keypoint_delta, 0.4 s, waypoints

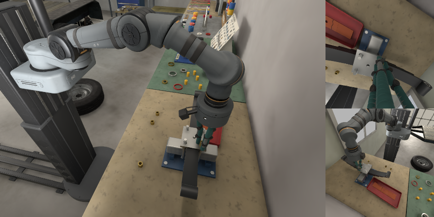R 151 508 371, -1 100 0, 79 1 -61, 18. Base. Camera 669, 1 68 73, 100 -2 0

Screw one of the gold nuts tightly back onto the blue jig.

R500500500530500510470500490 B500500500
